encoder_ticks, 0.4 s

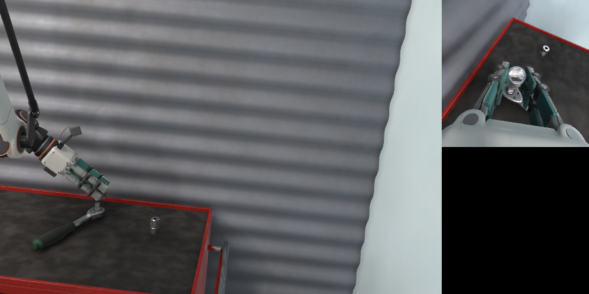R joints -53 44 143 -52 87 -93, 574 391 89, 66 -43 -62, -54 -84 1, 33. Torso joints 206. Camera 11 -696 588, 65 70 -29, 75 -66 9
1446,2549,3673,1458,3033,992,33,206

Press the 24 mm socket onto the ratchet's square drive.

1439,2564,3692,1459,3035,992,0,206
